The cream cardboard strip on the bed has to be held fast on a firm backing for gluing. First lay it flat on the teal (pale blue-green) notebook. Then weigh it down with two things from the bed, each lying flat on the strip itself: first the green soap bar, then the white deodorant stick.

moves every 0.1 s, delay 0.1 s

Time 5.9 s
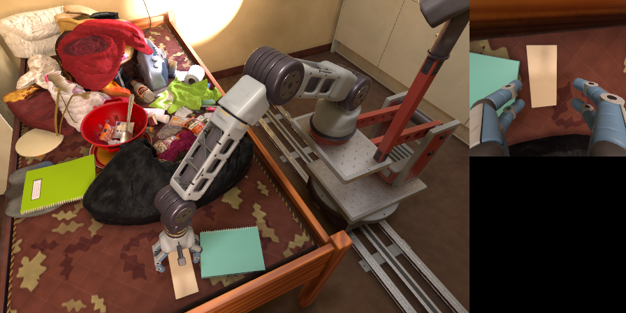C548 R453707334489599491406487469081t518451647i518549647m482549647r482451647e520589390

R497526504506501492500
R498524502504501495500
R499518501502501497500
R500511500501500499500
R500504500
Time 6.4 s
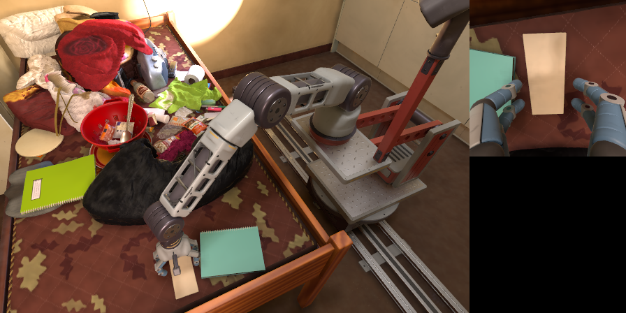C548 R453719336500600500404500471081t518451647i518549647m482549647r482451647e514603386

hold
hold
hold
R500502500
R500504500
R500506500
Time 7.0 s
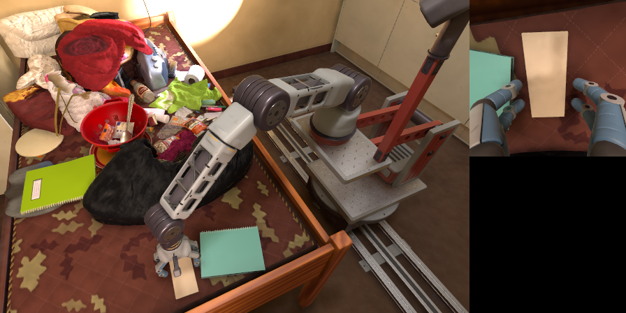C548 R453720336500600500404500470081t518451647i518549647m482549647r482451647e514604386

R500505500
R500505500
R500505500
R500506500
R500500500
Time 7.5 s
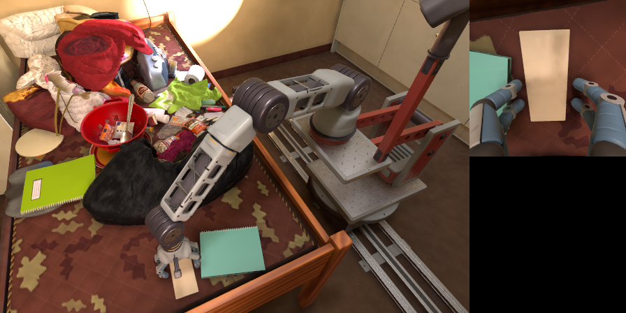C548 R453722336500600500404500470081t518451647i518549647m482548647r482451647e513606386

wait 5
Rt500503500i500498500m500498500r500502500
Rt500506500i500495500m500495500r500505500
Rt500509500i500492500m500491500r500509500
Rt500510500i500489500m500489500r500511500
Rt500508500i500488500m500488500r500512500
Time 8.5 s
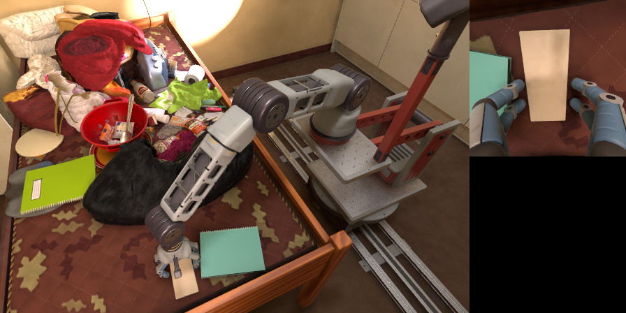C548 R453722336500600500404500470072t518457647i518545647m482545647r482455647e513606386

Rt500509500i500488500m500488500r500512500
Rt500501500i500499500m500499500r500501500
Rt500505499i500494499m500494499r500506499
R501502500t500506498i500492498m500492498r500508498
hold
Rt500507499i500490499m500490499r500509499
Rt500507499i500489499m500489499r500510499
hold
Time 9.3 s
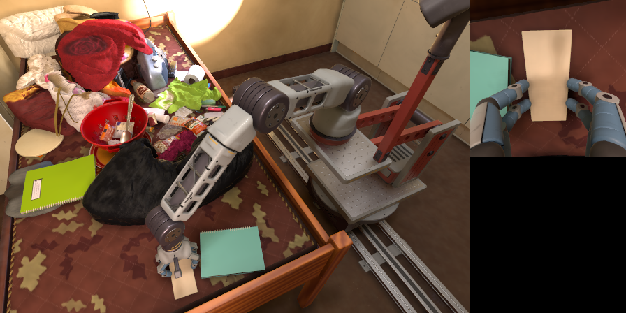C548 R453722336500600500404500471059t518463646i518538646m482538646r482463646e514606386

R500501500t500507499i500489499m500489499r500510499
R500498500
R501493500500499500500t500503500r500509499
R502485500499497501500
R504479501499493502500
